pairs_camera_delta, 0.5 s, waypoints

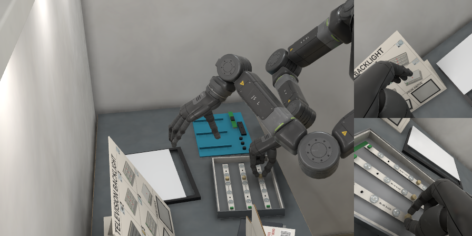R 258 170 1819, -1 89 46, -100 -1 -1, 0, tips 15 37 124, 16 58 125, 7 45 63, -10 43 56, -22 42 51. L 49 51 1581, 5 89 46, 99 -9 5, 96, tips 15 12 123, 21 -106 124, 4 -106 125, -13 -107 122, -28 -104 102. Base. Camera 1827, -5 -89 -46

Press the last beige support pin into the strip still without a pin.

R: position x=+3 y=+2 z=+2 rotation rx=+0.0 ry=+0.0 rz=-0.1 grip=+1 thumb thumb_x=+2 thumb_y=+15 thumb_z=-5 index index_x=+2 index_y=-14 index_z=-5 middle middle_x=+0 middle_y=-1 middle_z=+0 ring ring_x=+0 ring_y=+0 ring_z=+0 little little_x=+0 little_y=+0 little_z=+0 | L: position x=+0 y=+0 z=+0 | base forward=+0 left=+0 turn_left=+0.0
